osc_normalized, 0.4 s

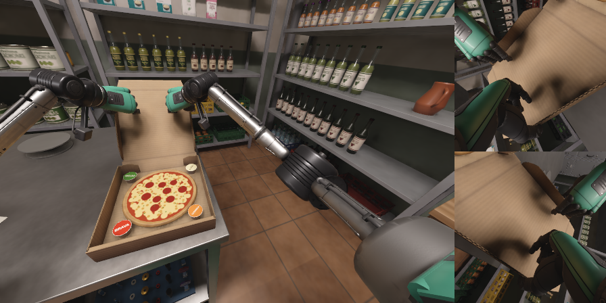R 769 -78 1034, 81 -27 -52, 22 96 -16, 31, tips 16 15 124, 15 79 125, 7 44 74, -10 40 66, -21 39 60. L 773 126 1037, 82 26 -51, -21 97 15, 29, tips 15 -16 125, 15 -77 126, 7 -43 74, -10 -40 66, -22 -39 59. Base. Head -20 25. Camera 171 -31 1256, 76 -31 -58, -34 -94 6

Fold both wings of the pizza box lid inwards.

[-0.181, 0.008, 0.080, 0.000, 0.000, 0.000, 0.65, 0.000, 0.000, 0.000, 0.004, -0.006, -0.001, 0.000, 0.000, 0.000, 0.000, 0.000, 0.000, 0.000, 0.000, 0.000, -0.175, 0.007, 0.082, 0.000, 0.000, 0.000, 0.69, 0.000, 0.000, 0.000, 0.000, 0.000, 0.000, 0.000, 0.000, 0.000, 0.000, 0.000, 0.000, 0.000, 0.000, 0.000, 0.000, 0.000, 0.000, 0.000, 0.000]
